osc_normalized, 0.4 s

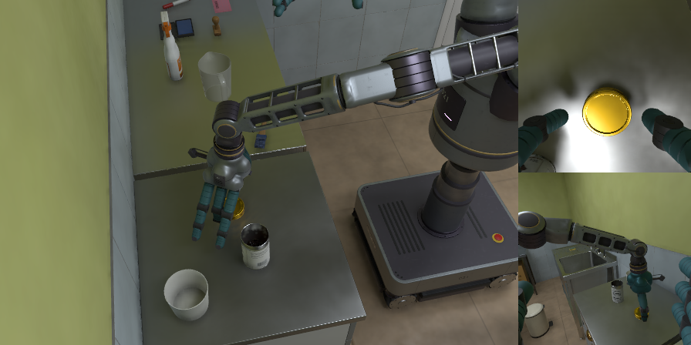R 600 -156 480, 43 90 -7, 90 -43 -10, 202, tips 0 -119 232, 37 116 235, 0 116 235, -37 116 235. L 944 180 51, 7 -1 -100, -51 -86 -3, 106, tips 0 69 232, 37 -164 207, 0 -65 235, -37 -165 206. Camera 999 1108 1321, -10 -62 -78, -98 20 -3

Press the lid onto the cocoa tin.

[0.000, 0.000, 0.000, 0.000, 0.000, 0.000, -1.00, 0.000, 0.000, 0.000, 0.000, 0.000, 0.000, 0.000, 0.000, 0.000, 0.000, 0.000, 0.000, -0.010, -0.009, -0.060, 0.000, 0.001, -0.007, 0.02, 0.000, -0.021, -0.003, 0.000, 0.015, 0.012, 0.000, 0.031, -0.003, 0.000, 0.015, 0.012]
